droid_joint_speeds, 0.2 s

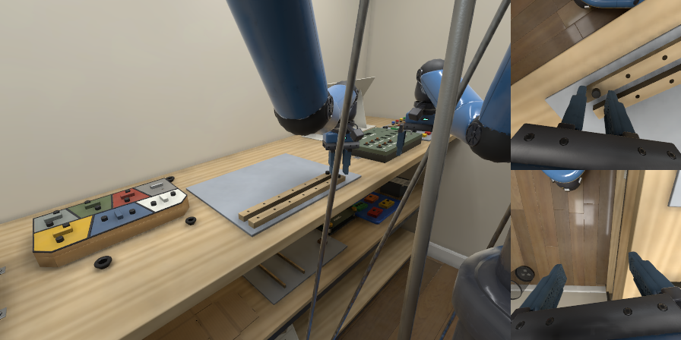R joints 20 9 103 0 -112 28, 456 -353 88, 0 0 -100, 74 67 0, 94. L joints -39 31 62 0 -94 28, 499 -122 49, 0 0 -100, 18 98 0, 30. Torso joints 778. Base. Camera -189 230 364, 92 -13 -38, -16 -98 -6

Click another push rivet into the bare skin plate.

[0.00, 0.00, 0.00, 0.00, 0.00, 0.00, 0.00, 0.00, 0.01, -0.15, 0.00, 0.13, 0.00, 1.00, 0.000, 0.000, 0.000, 0.00]
